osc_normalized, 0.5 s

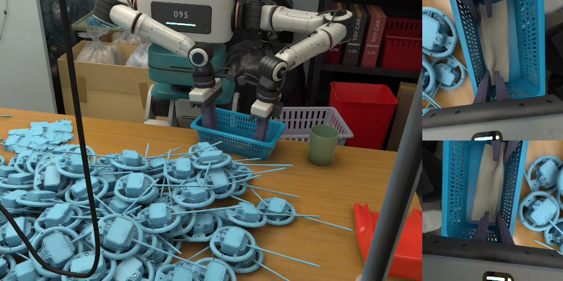R 401 155 34, 4 16 -99, 96 -27 0, 19. L 441 304 34, -2 -7 -100, -96 27 0, 13. Camera 1611 333 749, -85 -13 -52, -17 99 3

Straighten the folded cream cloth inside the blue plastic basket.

[-0.051, 0.011, 0.141, -0.003, 0.003, -0.001, 0.59, -0.050, 0.012, 0.138, 0.000, 0.000, 0.000, 0.59]
